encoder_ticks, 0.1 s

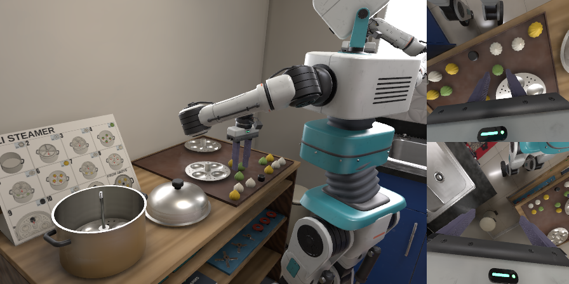R joints 146 76 -108 118 -59 115 -112, 300 -350 396, 0 0 -100, 34 94 0, 128. L joints 57 45 -74 119 65 -94 78, 367 168 68, 0 0 -100, -14 99 0, 46. Torso joints 396. Base. Camera -519 868 558, 80 -51 -33, -52 -85 5
3711,2907,824,3394,1379,3361,770,128,2692,2555,1202,3404,2790,984,2939,46,396,0,0,2048

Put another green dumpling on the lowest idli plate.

3711,2907,824,3394,1379,3361,770,128,2680,2552,1195,3392,2774,997,2934,46,396,0,0,2048
